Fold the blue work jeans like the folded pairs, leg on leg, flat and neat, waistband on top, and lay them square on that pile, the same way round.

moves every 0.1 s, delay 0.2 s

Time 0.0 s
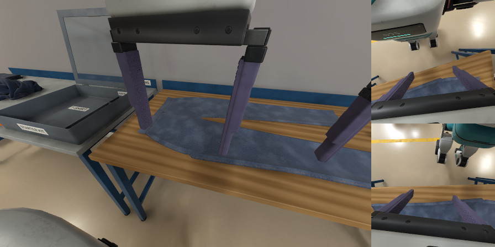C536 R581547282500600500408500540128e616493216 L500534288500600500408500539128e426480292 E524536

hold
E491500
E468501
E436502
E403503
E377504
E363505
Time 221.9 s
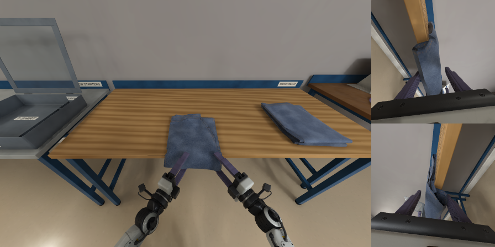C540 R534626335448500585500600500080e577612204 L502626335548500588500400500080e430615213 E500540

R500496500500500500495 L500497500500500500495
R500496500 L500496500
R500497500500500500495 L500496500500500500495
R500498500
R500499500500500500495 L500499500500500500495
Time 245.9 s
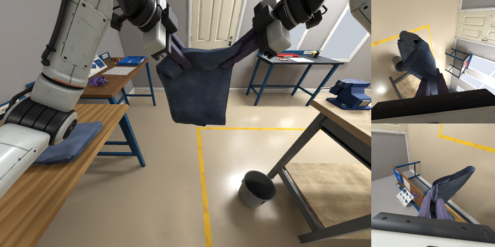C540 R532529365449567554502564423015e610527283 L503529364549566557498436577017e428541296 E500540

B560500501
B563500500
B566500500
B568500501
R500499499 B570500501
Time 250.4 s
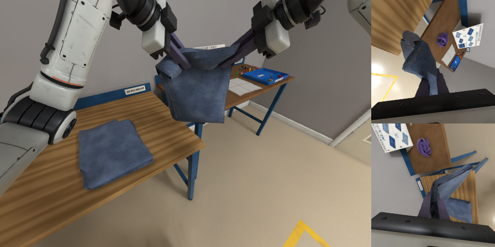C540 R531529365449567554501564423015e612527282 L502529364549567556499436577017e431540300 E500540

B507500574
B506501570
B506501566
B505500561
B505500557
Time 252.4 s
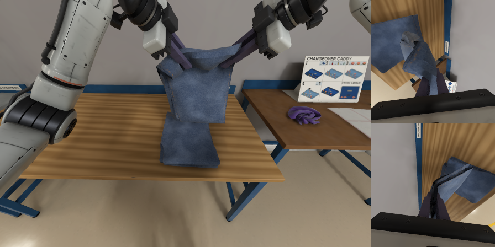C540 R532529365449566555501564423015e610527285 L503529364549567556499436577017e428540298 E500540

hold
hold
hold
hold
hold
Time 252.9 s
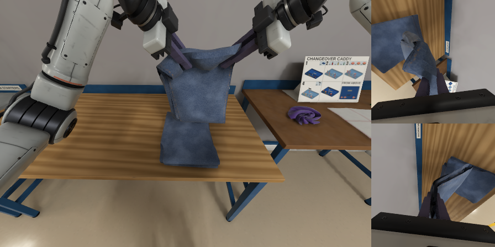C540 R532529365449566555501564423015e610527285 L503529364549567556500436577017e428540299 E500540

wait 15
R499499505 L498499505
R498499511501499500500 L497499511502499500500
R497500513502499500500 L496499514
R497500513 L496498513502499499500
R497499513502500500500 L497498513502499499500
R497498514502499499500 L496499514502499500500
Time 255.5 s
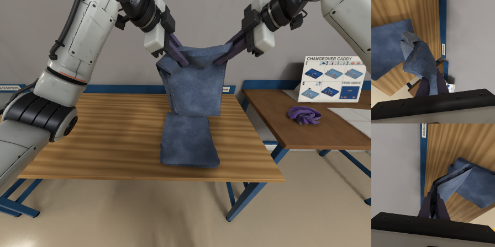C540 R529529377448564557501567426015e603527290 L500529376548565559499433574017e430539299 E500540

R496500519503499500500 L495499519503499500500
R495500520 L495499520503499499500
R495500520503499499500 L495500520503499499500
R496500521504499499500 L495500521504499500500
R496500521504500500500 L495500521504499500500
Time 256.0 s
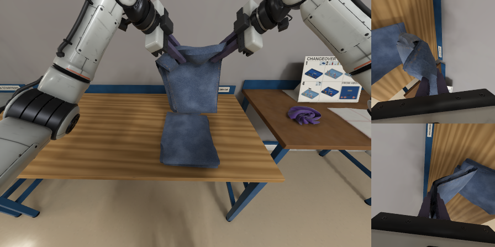C540 R526529388448562559501569428015e596527294 L497530387548563562499430572017e432537299 E500540

R496501521503500500500 L496500521504499500500
R496501520503499500500 L495500520504499499500
R496501519504499500500 L496500519504499499500
R497501518504500500500 L497501518503499500500
R498502516503500499500 L497501516503499500500
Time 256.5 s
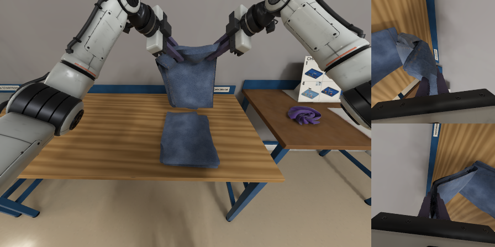C540 R524531399447559561502573431015e586526298 L495531398547560565499427568017e435534299 E500540

R499502514503500499500 L498502514504499500500
R499505512503500500500 L499505512
R500510511503500500500 L500509511503499499500
R501515509503499500500 L500514510503499499500
R500520508503499500500 L499520509503500500500
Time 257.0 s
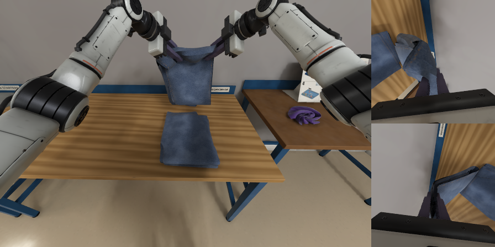C540 R522533408447556564502576435015e578526300 L493534407547557567499424565017e440532299 E500540

R500522506e505514500 L500522507503500500500
R500522503502500500500e509513500 L500522504
R500520498501500500500 L500519498
R501519492499500500500 L500518491499499499500
R501518485498499499500 L500517485498499499500
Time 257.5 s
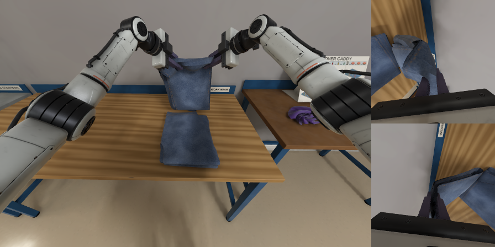C540 R522544412447554565502578437015e579532300 L493545411547555569498422563017e439539300 E500540

R501517481497499499500 L500516481497500500500
R501516478495499500500 L500515479496500500500
R501515477495500500500 L500515478495500500500
R501515476495500499500 L500515476495500499500
R501515474495499499500 L500514475495500499500
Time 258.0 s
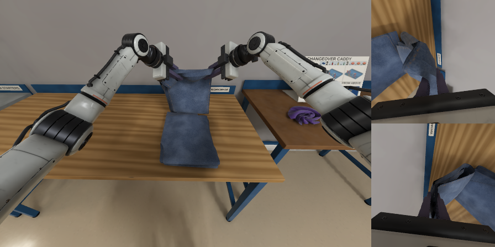C540 R522555405447558562502574433015e588539298 L494555403546558567498426567017e433550298 E500540

R501514474496499500500 L500513475496500500500
R501513476497499500500e519505490 L501513476497500500500
R501513478 L501513477e485514493
R500512478 L500512479e485514492
R500512479499499500500 L500512479499500499500
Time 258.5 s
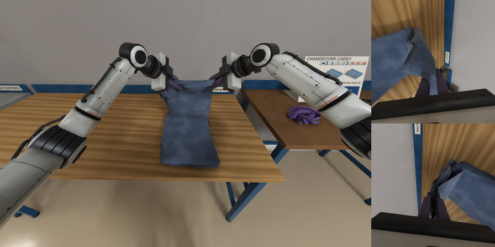C540 R523563392447562558502569428015e599544293 L494563390547563562498431572017e426559295 E500540

R501512480 L500512480
R501511481 L500511482499500500500
R501511482 L500511482
R501510483 L500511483
R500511484 L500510485
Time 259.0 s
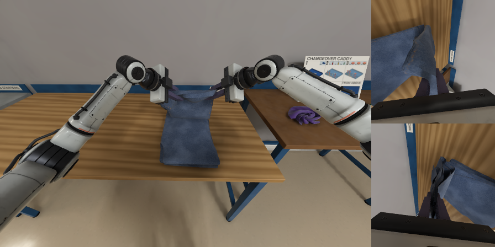C540 R524570381447563557502568427015e607548288 L495570379547564561497432573017e420566291 E500540

R501510485 L500510486501500500500
R501510486501500500500 L500510486
R500510487502500499500 L500510487502499499500
R500509488502499499500 L500509488502499499500
R501508489502499500500 L500508489502500500500
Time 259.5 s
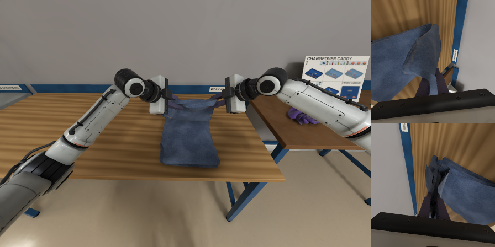C540 R524576373447562558502569427015e613551283 L495576371547563562498431572017e415573287 E500540

R501508489503499500500 L501507490502500500500
R501508490 L501507491503499500500
R500507491502500500500 L500506491503499500500
R500506492503500500500 L500506491502500499500
R500506492503499500500 L500506492502500499500
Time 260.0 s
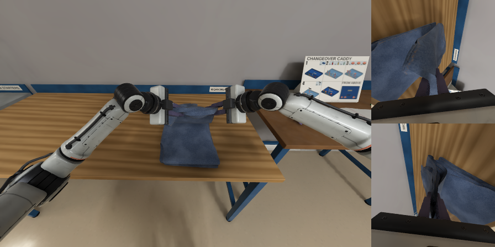C540 R524581367447560560502572430015e617554279 L495581366546560565497428569017e412578282 E500540

R500506492502499499500 L500506493503500500500
R500505493502499499500 L500505494503500500500
R500505493503499500500 L500505493502500499500
R500505494 L500504494502500499500
R500502496 L500502496502500500500
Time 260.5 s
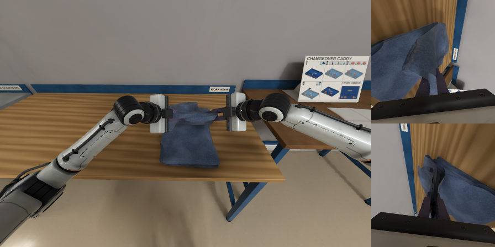C540 R524585363447557563502575434015e619556275 L496585362547558567498425566017e410582278 E500540

hold
hold
R500499500501500499500 L500499500
hold
R500500499501499500500
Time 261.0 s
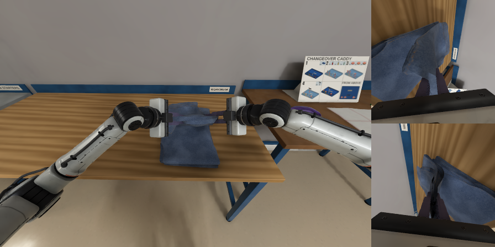C540 R524586361447556563502576435015e620557274 L496587360547556568498424565017e409583276 E500540

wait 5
L500499499
hold
hold
hold
hold
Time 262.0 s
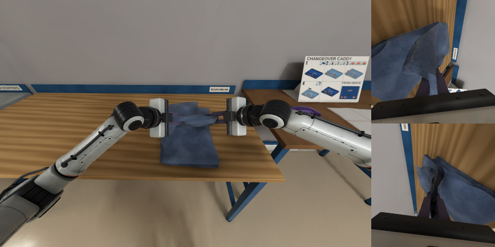C540 R524586362447556564502576435015e620558274 L496587360547556568498424565017e409583276 E500540

R500495503500500499500 L499495503500499499500
R500491506499500499500 L499491506499499499500
R500490508498499500500 L499489507498500500500
R500490508498499500500 L499489508498500500500
R499489508498500499500 L499489509498500499500
R499488509498500499500 L499489509498499499500
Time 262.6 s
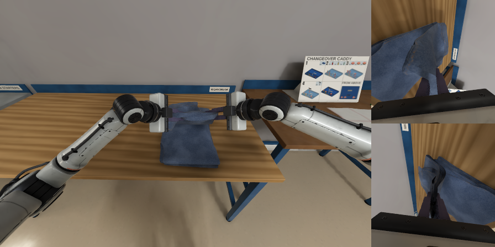C540 R524583364446557562503574433015e619556276 L495584363547558567498425567017e410581279 E500540

R499488510498500500500 L499487509498499499500
R500487511498500500500 L499486511498500500500
R499487512498499499500 L498486512498500500500
R499486513498499499500 L498485513
R499485515498500500500 L498484515499499499500
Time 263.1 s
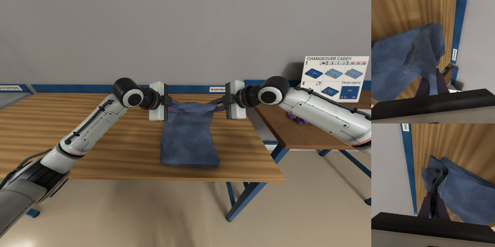C540 R524577370447561559503571430015e615553281 L495577368547561564498429570017e413575284 E500540

R499484516 L498483516499499499500
R498483518 L498482518
R498482520 L497481520500500500500
R498480522 L497480522
R497480524501500499500e483487512 L497479524502499500500
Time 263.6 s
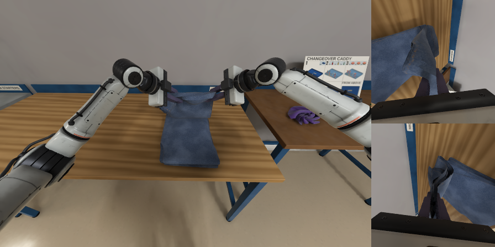C540 R523568379447562558503569428015e608549287 L494569378547563562497431572017e417568289 E500540

R497479526503500499500e481486513 L496478526503499500500
R496478527503500500500e479486513 L495477528504499499500
R496477528504500500500 L495477529504499499500
R496478529504500500500 L495476529504499500500
R494476532505500500500 L494474531506499500500
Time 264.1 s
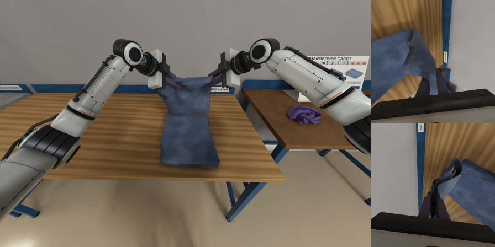C540 R521557394447561559503571430015e598541294 L492558392547561564497429570017e423557295 E500540

R493475533506500500500 L493473533507499500500
R494477530507500500500 L492475531507499500500
R495481524506500500500 L494479525506499500500
R498491512 L497491512
R500503500501501499500 L499502501
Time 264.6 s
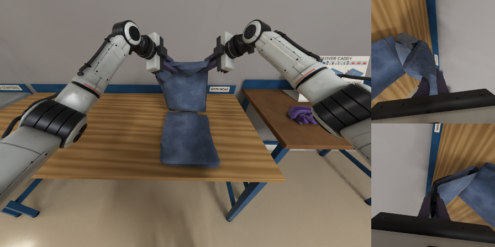C540 R517546410446555564503577436015e580534300 L488546408547556568498423564017e432543299 E500540

R501515491499501499500 L500514492500500499500
R501523485498500500500 L501521485498500499500
R502524480496499500500 L501524480496500499500
R503522475495499500500 L502522476495500499500
R504521470494499499500e526509491 L503520470494500499500
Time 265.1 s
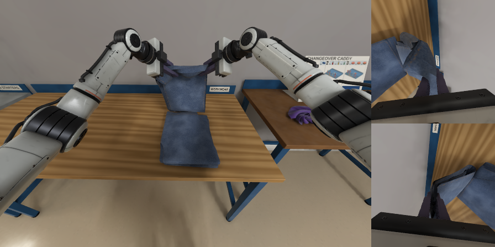C540 R517552408447556564502576435015e581536300 L488552406546557568497424565017e431547298 E500540

R505521466494499499500e529508488 L504520466494500500500
R505519466495499500500 L504519466496500500500
R504519467497499500500 L504519468497500500500
R504519469 L504519469
R504518470499499500500 L503518470
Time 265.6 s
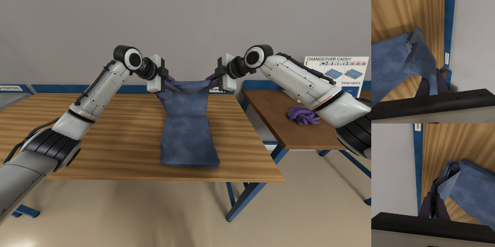C540 R519564391447562558503569428015e596544295 L490565389546563563497431572017e423559294 E500540

R504518472 L503517472
R503518473 L503517474
R503518475501500499500 L503518475501500499500
R503518477502500499500 L503518476502500499500
R503517478503499500500 L502517478503500500500
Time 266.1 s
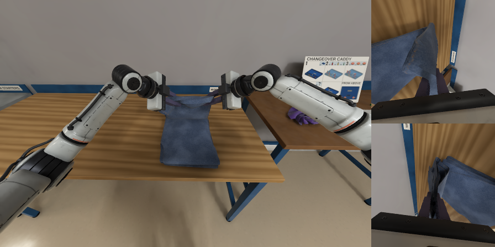C540 R521575376447562558503569428015e608550287 L492575374547563562497431572017e416570288 E500540

R503517480505499500500 L502516480504500500500
R502516481505499500500e513508485 L502516482505500500500
R502514483505500499500e512506486 L501514484505500500500
R502513485505500499500e510506487 L501512485505500499500
R501512486505499500500 L501511486505500499500
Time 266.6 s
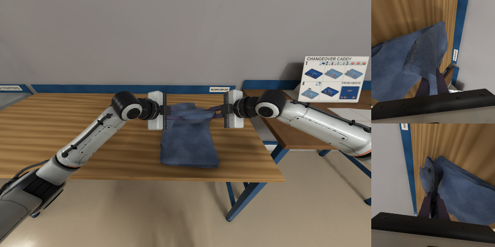C540 R523584365447558562502574433015e617556278 L494585363546559566497426567017e410580279 E500540

R501510488505499500500 L501510488506500500500
R502509489506500500500 L501509490506500500500
R502509491506500500500 L501508491506500500500
R501508491506499500500 L501507491506500500500
R501507492505499499500 L500507492505500500500
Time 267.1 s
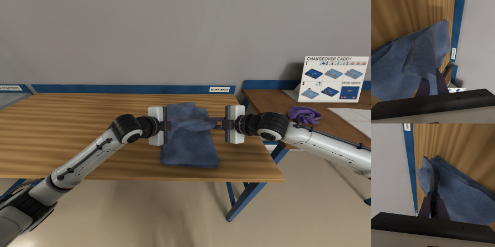C540 R523591358447551568502581441015e621560271 L495591357546552572498420560017e407587271 E500540

R501506493505500500500 L500507493505500499500
R501506493505500500500 L501505493506500499500
R501506493505500500500 L501505493505500500500
R501505494505500500500 L500505494505500500500
R501504495505500500500 L500504495505500500500
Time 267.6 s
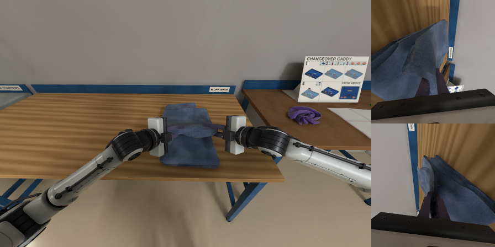C540 R524595354446545572502586448015e623565266 L495595353546545576498414552017e405592264 E500540

L500502497
R501500498502500499500
hold
hold
R500499500
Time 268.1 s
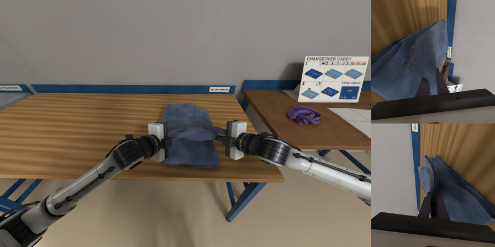C540 R524596353447541574502588453015e624568263 L495597351546542578498412548017e404594260 E500540

hold
hold
L500499499
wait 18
L500499500501500500525
hold
hold
hold
hold
hold
hold
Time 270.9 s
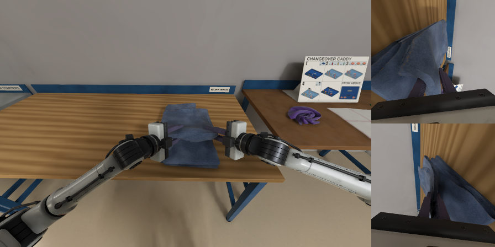C540 R524596353447541574502588453015e624569263 L495597351546542578499412548042e405594261 E500540

L499498500
L500496501
L500497501
L499499500
L495499500
L491499500
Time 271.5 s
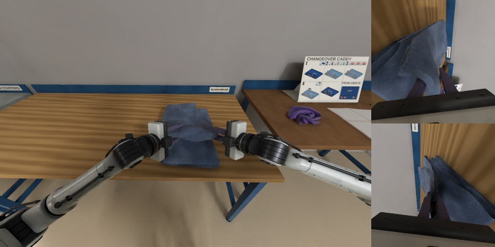C540 R524596353447541574502588453015e624569263 L495596352546541578498412547042e405594261 E500540

L490499500
L491499499
L491499500
L491499500
L490499500
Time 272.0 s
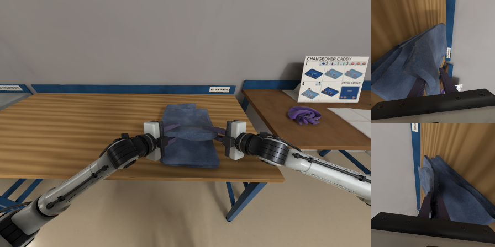C540 R524596353447541574502588453015e624569263 L491596351546541578498412547042e401593259 E500540

L490499500
L490499500
L491499500
L491499500
L490500500
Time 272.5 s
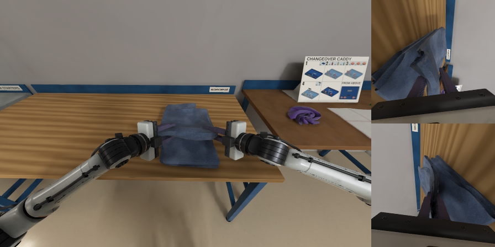C540 R524596353447541574502588453015e624569263 L486595351546541578498412547042e397590257 E500540

L491500499
L493500499500500500483
L496503497
L498505497
L499503498
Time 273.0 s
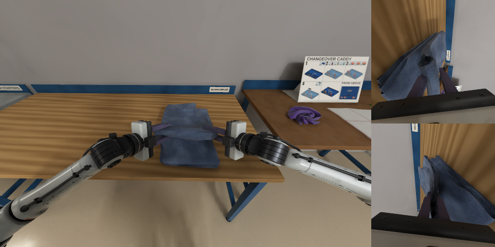C540 R524597353447541574502588453015e624569263 L482595351546541578498412547042e393588255 E500540

hold
hold
L500500500500500500490
L500500500500500500490
L500500500500500500492
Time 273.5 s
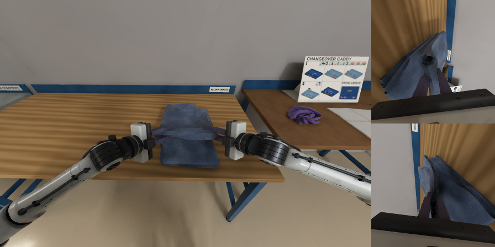C540 R524597353447541574502588453015e624569263 L481597350546541578498412547025e392589254 E500540

L499500500500499500492
L499500500500499500492
hold
hold
L500499500500500501494
L500499500500500501494
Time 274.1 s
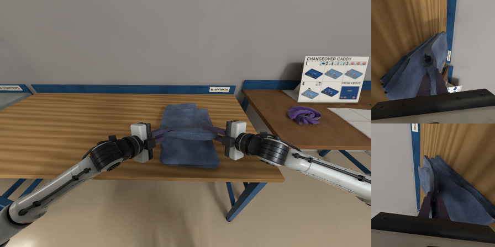C540 R524597353447541574502588453015e624569263 L481597350546541578498412548012e392589253 E500540

L499500500500500500494
L499500500500500500494
L499500500500500500494
hold
hold
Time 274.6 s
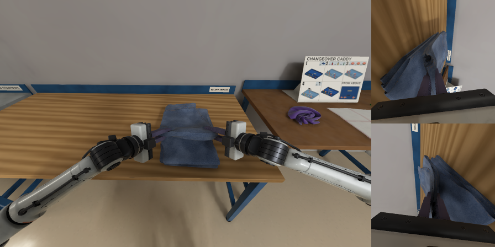C540 R524597353447541574502588453015e624569263 L481597350546541578498412548011e392589254 E500540

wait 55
R502500498 L500501499
R502501497 L500502498501500501500
R502501497502500500500 L500502498
R502501497 L499502497501500500500
R502502496502500500500 L499503497502500500500
R502503495502500500500 L500504496
